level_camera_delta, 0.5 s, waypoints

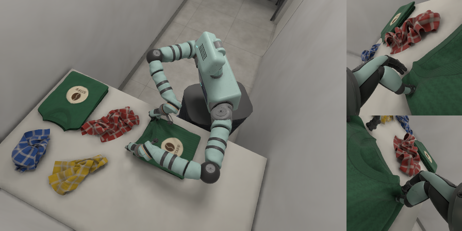R -9 1054 498, 0 100 0, -99 0 13, 1, tips 14 24 104, 18 38 104, 4 37 105. L -105 1049 299, 3 100 -1, 91 -4 -41, 42, tips 13 -12 105, 17 -67 105, 3 -66 105. Base. Camera 1898, 9 89 45, 99 -10 0

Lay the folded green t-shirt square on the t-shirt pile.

R500500500500500500499t504538481i496477485m501489492 L498489500491500480501t500500500i500500500 B500500500
